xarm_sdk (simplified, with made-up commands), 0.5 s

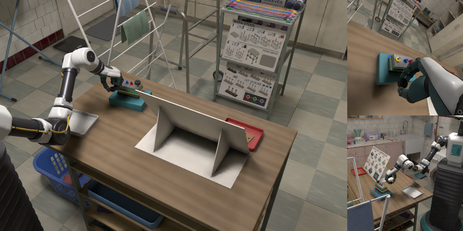R 563 -402 122, -1 0 -100, 68 -74 -1, 20, tips 15 30 124, 24 65 125, 6 64 125, -10 42 57, -22 42 51. Base. Camera -612 -786 993, 76 7 -65, 9 -100 -1
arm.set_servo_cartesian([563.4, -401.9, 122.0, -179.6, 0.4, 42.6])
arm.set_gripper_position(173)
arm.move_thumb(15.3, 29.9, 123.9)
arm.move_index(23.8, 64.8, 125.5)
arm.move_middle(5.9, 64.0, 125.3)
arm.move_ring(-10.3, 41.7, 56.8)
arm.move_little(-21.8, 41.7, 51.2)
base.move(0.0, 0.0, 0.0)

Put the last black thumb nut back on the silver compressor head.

arm.set_servo_cartesian([638.1, -421.8, 150.4, -179.8, -0.2, 57.4])
arm.set_gripper_position(42)
arm.move_thumb(15.5, 41.4, 120.9)
arm.move_index(23.0, 59.5, 124.0)
arm.move_middle(5.6, 58.3, 123.3)
arm.move_ring(-10.5, 41.9, 56.7)
arm.move_little(-21.3, 41.3, 51.4)
